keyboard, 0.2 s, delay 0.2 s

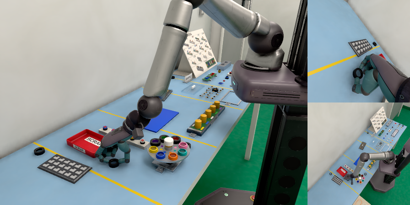R -132 514 662, -3 100 0, -100 -3 2, 18, tips 17 24 106, 17 69 108, 6 44 72, -10 40 64, -21 39 58. Base. Camera 517, 0 41 91, 100 0 0

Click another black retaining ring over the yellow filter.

> d1 r26 s1 x15 thumb 0 2 0 index 0 -1 -1 middle 0 0 -1 ring 0 0 -1
